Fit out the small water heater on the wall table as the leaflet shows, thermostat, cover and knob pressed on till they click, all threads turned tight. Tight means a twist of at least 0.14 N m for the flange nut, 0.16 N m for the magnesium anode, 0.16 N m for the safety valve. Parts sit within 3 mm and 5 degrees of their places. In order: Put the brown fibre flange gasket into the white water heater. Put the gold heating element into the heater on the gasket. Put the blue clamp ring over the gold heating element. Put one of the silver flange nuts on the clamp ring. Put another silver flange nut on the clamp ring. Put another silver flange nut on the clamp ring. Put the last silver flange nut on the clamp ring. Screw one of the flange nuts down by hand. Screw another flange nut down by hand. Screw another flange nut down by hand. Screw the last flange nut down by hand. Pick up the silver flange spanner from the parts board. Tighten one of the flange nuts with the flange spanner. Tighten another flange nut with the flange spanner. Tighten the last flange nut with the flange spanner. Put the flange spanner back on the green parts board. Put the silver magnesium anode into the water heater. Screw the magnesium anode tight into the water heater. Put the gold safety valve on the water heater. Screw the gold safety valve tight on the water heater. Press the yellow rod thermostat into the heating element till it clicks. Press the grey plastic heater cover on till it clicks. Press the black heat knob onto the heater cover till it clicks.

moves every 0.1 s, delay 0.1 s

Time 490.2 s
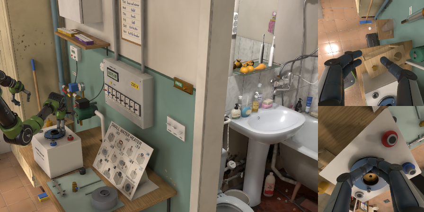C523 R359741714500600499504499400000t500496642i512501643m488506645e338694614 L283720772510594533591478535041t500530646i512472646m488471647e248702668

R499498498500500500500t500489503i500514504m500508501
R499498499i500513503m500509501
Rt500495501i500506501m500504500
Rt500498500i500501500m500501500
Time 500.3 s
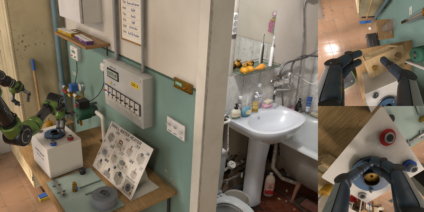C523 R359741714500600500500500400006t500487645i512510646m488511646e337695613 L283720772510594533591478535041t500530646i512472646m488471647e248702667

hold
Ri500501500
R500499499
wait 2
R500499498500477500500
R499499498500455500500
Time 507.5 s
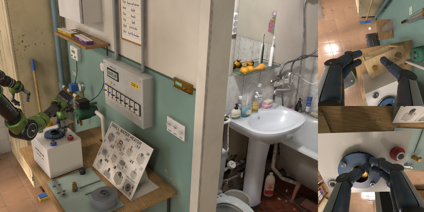C523 R359741714500600499560499420000t500492645i512504645m488507646e342691619 L283720772511594533591478535041t500530646i512472646m488471647e248702667

R501499499502551500500t500501500i500503501m500500499
R500498498502527500500t500497501i500507502m500504501
R500497498502509500500t500493501i500509502m500506501
R500497498501496500500i500508501m500506501
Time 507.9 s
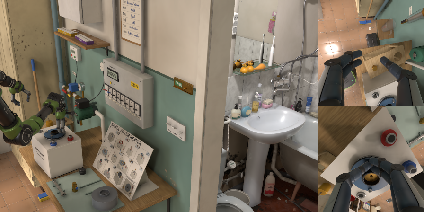C523 R359741714499600499502499400000t500491645i512506645m488508646e337695613 L283720772510594533591478535041t500530646i512472646m488471647e248702667

R499497499501475500500t500494500
R499498499500454500500t500498500
R499499499500438500500
R500499499501430500500
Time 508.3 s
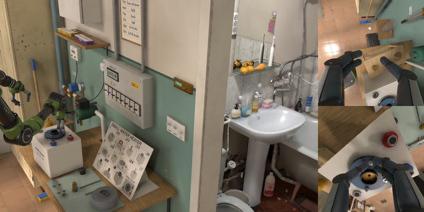C523 R359741714500600499521499402012t500484645i512514646m488513647e338694614 L283720772510594533591478535041t500530646i512472646m488471647e248702667

R500498500502427501500
R500499499502426501500t500504500i500497500m500496500
R499499499501426501500t500505500i500496500m500495500
R499500498500430501500t500505500i500496500m500495500
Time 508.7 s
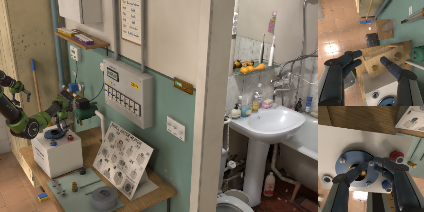C523 R359741714501600500584499446011t500485645i512514646m488513647e344689622 L283720772510594533591478535041t500530646i512472646m488471647e248702667

R499500498500451502500t500505500i500496500m500495500
R499500498500478502500t500499500i500496500m500495500
R500500499500514501500i500496500m500495500
R500500499500543500500i500495500
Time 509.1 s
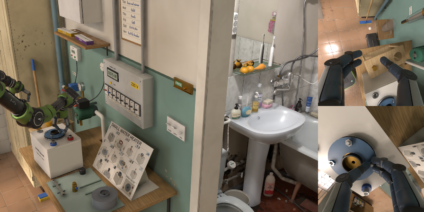C523 R359741714500600500600500503002t500490646i512509646m488509647e347681632 L283720772510594533591478535041t500530646i512472646m488471647e248702667

R500500499500563500500t500505498i500498499m500496498
R499500499500572500500t500508497i500498498m500495497
R499500500500575501500t500508498
R500500500501576501500t500506498
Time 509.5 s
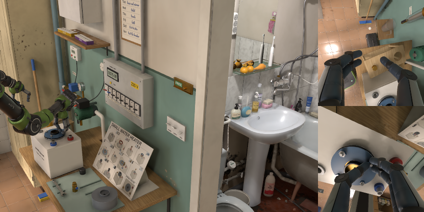C523 R359741714501600499587499451000t500489645i512505646m488506647e345688624 L283720772510594533591478535041t500530646i512472646m488471647e248702667

R501500499501576500500
R501500499502572500500t500503499m500497499
R501499499502551500500t500501500m500499500
R500498499t500499500i500501500m500501500
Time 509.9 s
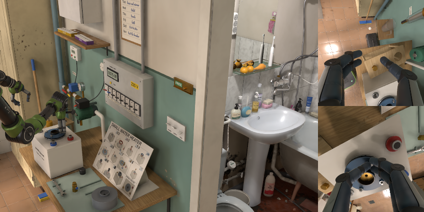C523 R359741714500600498523498403000t500491645i512505645m488505646e339694615 L283720772510594533591478535041t500530646i512472646m488471647e248702668

R500497499502509499500t500498500i500502500m500502500
R500497499501498499500t500496500i500504500m500504500
R499497499501486500500t500496500i500504500m500505500
R499499499500474500500t500503501i500499502m500497501
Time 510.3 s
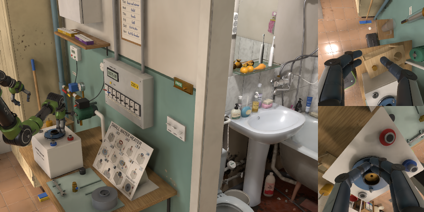C523 R359741714500600500501500400001t500489645i512507645m488507646e337695613 L283720772510594533591478535041t500530646i512472646m488471647e248702668

R499500499500466500500i500499502m500496501
R500501499501465500500
R500501499501475500500t500503499i500499500m500499499
R500501499501490501500t500505497i500497498m500496497
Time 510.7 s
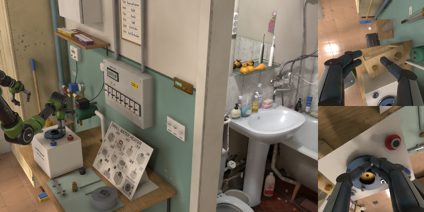C523 R359741714500600500532500405000t500491646i512508647m488506647e339694615 L283720772510594533591478535041t500530646i512472646m488471647e248702667

R500501498500509500500t500505497m500496498
R501501498500524501500t500505498i500496499m500495499
R501500498500533500500i500496499m500495499
R501500499500535500500i500497500m500496499
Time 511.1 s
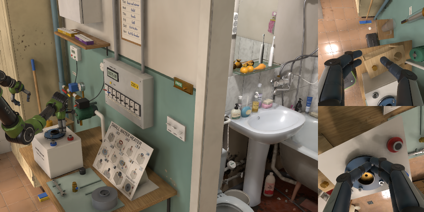C523 R359741714500600500532500405000t500492645i512506646m488505646e339694615 L283720772510594533591478535041t500530646i512472646m488471647e248702667

R500500499500526500500t500502499i500500499m500499499
R500499499500513500500t500499500i500501500m500501500
R500498499501503500500t500498500i500503500m500503500
R500497498500498500500t500496500i500504500m500504500
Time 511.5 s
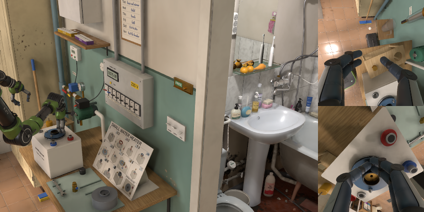C523 R359741714499600500502500400000t500492645i512507646m488506646e337695613 L283720772510594533591478535041t500530646i512472646m488471647e248702667

R500497498500497500500t500495500i500505500m500505500
Ri500505500m500506500
Rt500497500m500505500
hold
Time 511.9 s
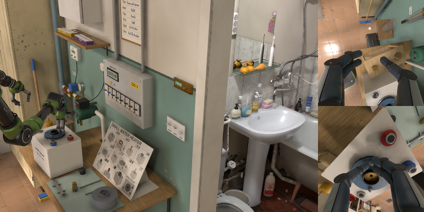C523 R359741714499600500504500400007t500487645i512511646m488510646e337695613 L283720772510594533591478535041t500530646i512472646m488471647e248702668

hold
hold
R500491497502499499500t500492500i500508500m500508500
R500484495504496499500
R500478485508488497500
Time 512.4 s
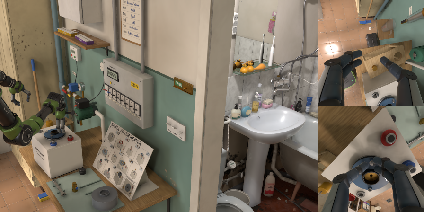C523 R359740714500600500505500400013t500484645i512514646m488515646e337695613 L283720772510594533591478535041t500530646i512472646m488471647e248702667

R501478473511480495500
R503485454514470492500m500501500
R505494438515463489500
R505502427514456486500
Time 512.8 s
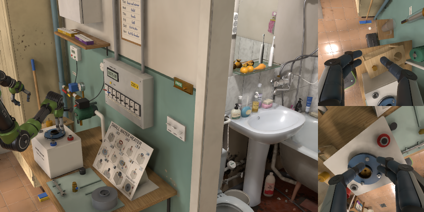C523 R359734708503599511523510403026t500478645i512521646m488521647e336699604 L283720772511594533591478535041t500530646i512472646m488471647e248702667

R505506425511453484500
R504512428507451483500
R504519434503451482500
R503532444499450482500
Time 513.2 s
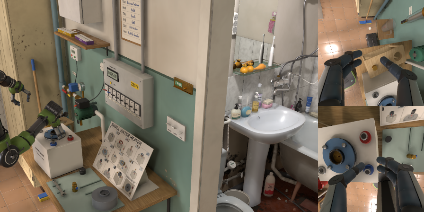C523 R362735685510596528568514428026t500478645i512521646m488521647e330703582 L283720772511594533591478535041t500530646i512472646m488471647e248702668

R503544452495450482500
R503554457491450484500
R502561459488450486500
R503564459484450489500
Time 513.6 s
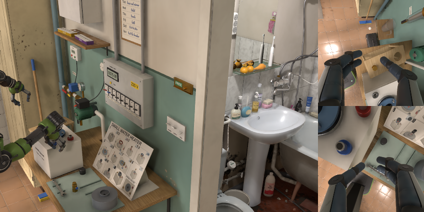C523 R363747669513594532597495474026t500478645i512521646m488521647e327704574 L283720772510594533591478535041t500530646i512472646m488471647e248702668

R502565460482451492500
R502563463481456496500
R502559468482462499500
R501549477485471501500
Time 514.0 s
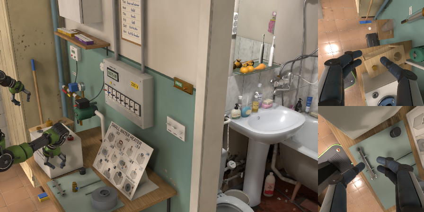C523 R364768656509597521594485529026t500478645i512521646m488521647e329704577 L283720772510594533591478535041t500530646i512472646m488471647e248702668

R501538485488479502500
R500523492
R500511495496494501500
hold
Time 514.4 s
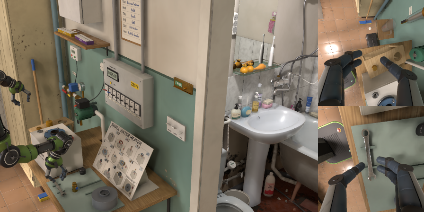C523 R365782650504600509583492556026t500478645i512521646m488521647e333703584 L283720772510594533591478535041t500530646i512472646m488471647e248702668

hold
hold
hold
hold
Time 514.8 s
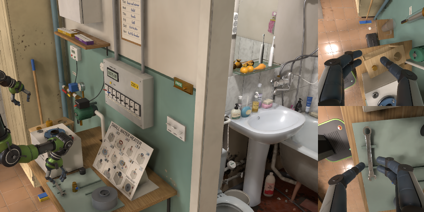C523 R365783650503600507582493557026t500478645i512521646m488521647e333703585 L283720772510594533591478535041t500530646i512472646m488471647e248702668

R501509500496500502500
R501519499493500503500
R501526499493499503500
R500526499
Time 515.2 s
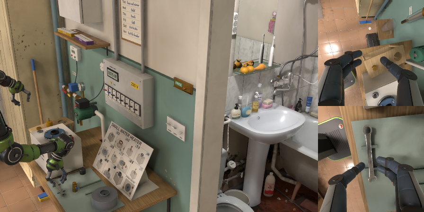C523 R365787650501600503582497558026t500478645i512521646m488521647e335703588 L283720772510594533591478535041t500530646i512472646m488471647e248702668

R500522499
R500516499
hold
hold
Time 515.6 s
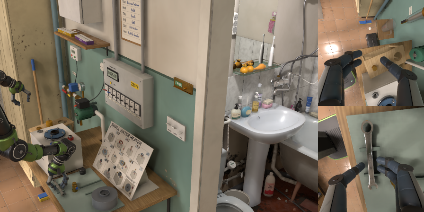C523 R365794650500600500581500558026t500478645i512521646m488521647e338701593 L283720772510594533591478535041t500530646i512472646m488471647e248702668

R500501499
hold
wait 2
Rt500504499i500497499m500497499
Rt500508498i500495499m500494499
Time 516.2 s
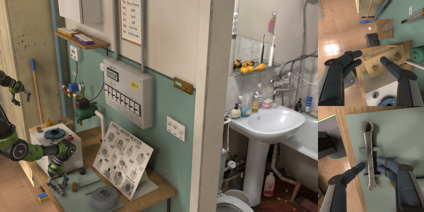C523 R365794650500600500581500558026t500478645i512521646m488521646e338701593 L283720772510594533591478535041t500530646i512472646m488471647e248702668

Rt500510497i500493498m500492498
hold
Rt500494502i500504501m500505501
Rt500491503i500506502m500507502
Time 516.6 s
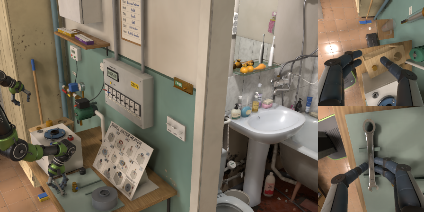C523 R365795650500600500581500558012t500486643i512515644m488514645e338701593 L283720772510594533591478535041t500530646i512472646m488471647e248702668

Rt500499501i500500501m500500501
Rt500509497i500493498m500492498
Rt500515495i500488497m500487497
Ri500491497m500490497
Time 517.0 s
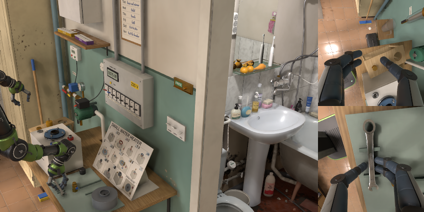C523 R365795649500600500581500558012t500486643i512515645m488514645e338701593 L283720772510594533591478535041t500530646i512472646m488471647e248702668

Ri500492498m500491497
Rt500509497
hold
Ri500492497
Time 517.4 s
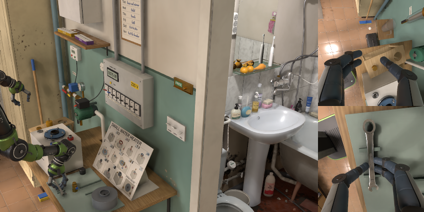C523 R365795650500600500581500558009t500488643i512514645m488513645e338701593 L283720772510594533591478535041t500530646i512472646m488471647e248702668

Rm500491497
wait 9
R499498499
R499496499
R500495499
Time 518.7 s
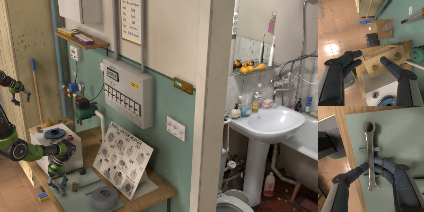C523 R365795650500600500581500558009t500488643i512514645m488513645e338701593 L283720772510594533591478535041t500530646i512472646m488471647e248702668

R500495499
hold
hold
hold
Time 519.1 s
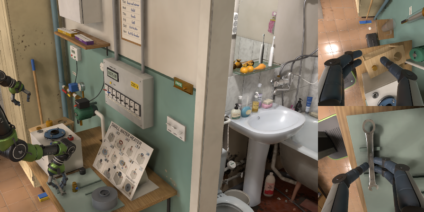C523 R365793650500600500581500558009t500488643i512514645m488513646e338701592 L283720772510594533591478535041t500530646i512472646m488471647e248702668

R500495499500501500500
R500491499501502500500
R500481498503504499500
R500470498506507498500
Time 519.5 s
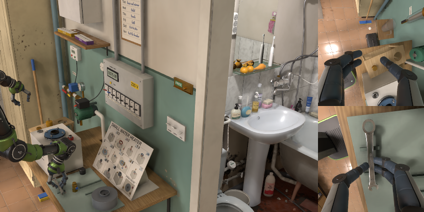C523 R365792650500600501582499557009t500488643i512514645m488513646e338702592 L283720772510594533591478535041t500530646i512472646m488471647e248702668

R500452499511512496500
R500437501515517495500
R499426505517522496500
R499420510517525498500
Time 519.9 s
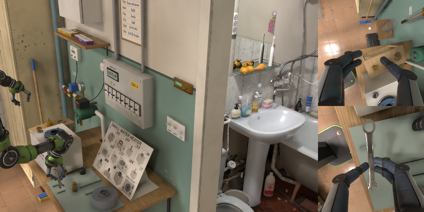C523 R365777650505599512589490545009t500488643i512514645m488513646e332703582 L283720772510594533591478535041t500530646i512472646m488471647e248702668

R499418515516528501500
R499418519514530503500
R498422527513531506500
R497429536512532508500
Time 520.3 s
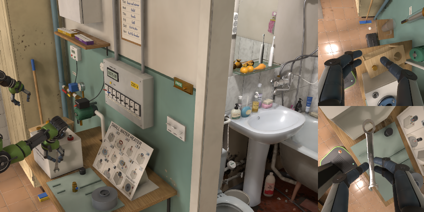C523 R365751655511596526598485514009t500488643i512514645m488513646e326704574 L283720772510594533591478535041t500530646i512472646m488471647e248702668

R496447552511532510500
R496465566510532511500
R496479576509531512500
R496485581507530513500
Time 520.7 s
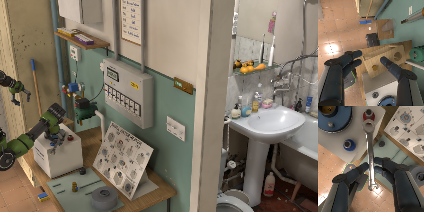C523 R364734672512594533597495477009t500488643i512514645m488513646e329704578 L283720772510594533591478535041t500530646i512472646m488471647e248702668

R496488582505529513500
R496489581502527512500
R496490575500524510500
R497491567499521508500
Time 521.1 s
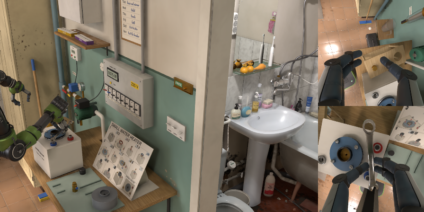C523 R363731699510594532585509448009t500488643i512514645m488513646e336702593 L283720772510594533591478535041t500530646i512472646m488471647e248702668

R497496554499517507500
R498501543498514505500
R499508529498510504500
R500513518498508503500
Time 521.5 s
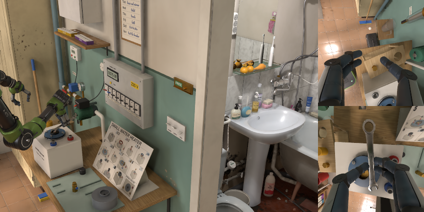C523 R362730716508596528572514432009t500488643i512514645m488513646e340697608 L283720772510594533591478535041t500530646i512472646m488471647e248702667

R500516509
R500515503
R500511500
hold
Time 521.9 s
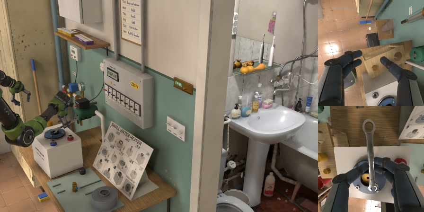C523 R362735720507596526568514428009t500488643i512514645m488513646e340695612 L283720772510594533591478535041t500530646i512472646m488471647e248702667

hold
hold
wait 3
R500500496500499500500
R499502493
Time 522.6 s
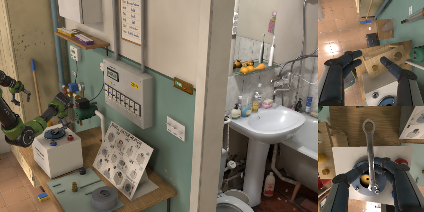C523 R362736720508596526568514428009t500488643i512514645m488513646e340695612 L283720772510594533591478535041t500530646i512472646m488471647e248702667

R499503492
R498502492500499500500
R497500495500497499500
R495499498499495498500
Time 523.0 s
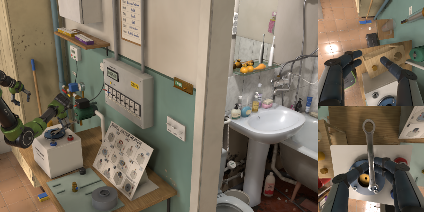C523 R361737719507596526569514429009t500488643i512514645m488513646e340696610 L283720772510594533591478535041t500530646i512472646m488471647e248702667

R494499500499493498500
R493499502499492498500
R493498503500492498500
R493498503500491497500
